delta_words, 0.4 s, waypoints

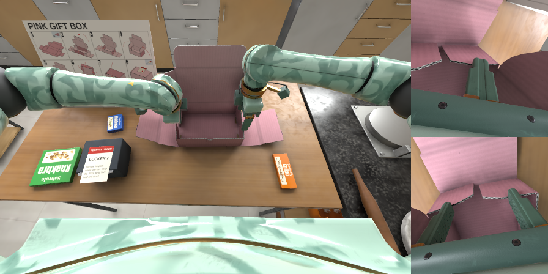R 131 451 338, -1 100 0, 3 0 -100, 78. L -101 454 373, -1 86 51, -2 -51 86, 0. Base. Head 0 60. Camera 1336, 0 87 50, 100 0 0

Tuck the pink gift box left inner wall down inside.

R left 1 down 12 away 8 tipnear 1 close 10 L down 4 near 1 tipnear 1 open 1 B500500500 E499500
